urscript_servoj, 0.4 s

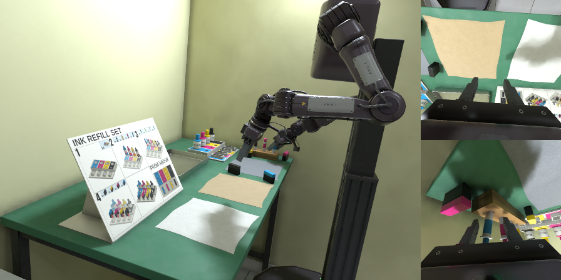R joints -45 0 1 102 26 -17 21, 272 -355 62, 56 -44 -71, 62 79 0, 52. L joints -38 14 10 126 -40 -62 39, 319 252 171, 34 -3 -94, 8 100 0, 55. Torso joints 945. Base. Camera 106 1344 499, 29 -93 -25, -94 -32 9
servoj([-0.7867, -0.0007, 0.0175, 1.7783, 0.4541, -0.2906, 0.3640]) # right
rq_move(134) # right
servoj([-0.6675, 0.2444, 0.1759, 2.2041, -0.7052, -1.0844, 0.6830]) # left
rq_move(129) # left
set_torso([0.945])
set_base([0.000, 0.000, 0.0000])

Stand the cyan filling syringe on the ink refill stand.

servoj([-0.7701, 0.0018, 0.0216, 1.7589, 0.4480, -0.2907, 0.3685]) # right
rq_move(145) # right
